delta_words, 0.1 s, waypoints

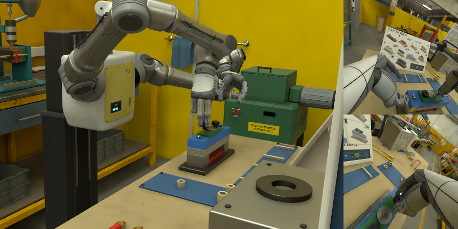R 115 340 1282, 0 100 -1, -24 0 -97, 17, tips 16 34 134, 27 68 136, 7 67 135, -11 46 60. L 215 304 1466, -35 58 -74, -91 0 42, 30, tips 13 -18 134, 16 -83 135, 7 -47 80, -11 -43 71. Base. Camera 484, 1 24 97, 100 -3 0

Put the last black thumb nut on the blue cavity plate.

R down 8 tipaway 0 close 14t502514496i498492497m500494498r500500500 L right 0 tipaway 0 open 1t500501500m500499500r500500500 B500500500
